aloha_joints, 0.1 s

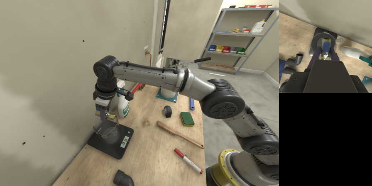R joints -54 48 -4 43 1 77 -6, 371 526 210, 15 24 -96, 87 -49 1, 33. Camera 79 470 555, 71 -26 -65, -35 -94 0
[-0.951, 0.843, -0.069, 0.743, 0.016, 1.336, -0.106, 0.41]

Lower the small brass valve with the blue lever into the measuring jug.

[-0.969, 0.877, -0.080, 0.696, 0.003, 1.345, -0.015, 0.00]
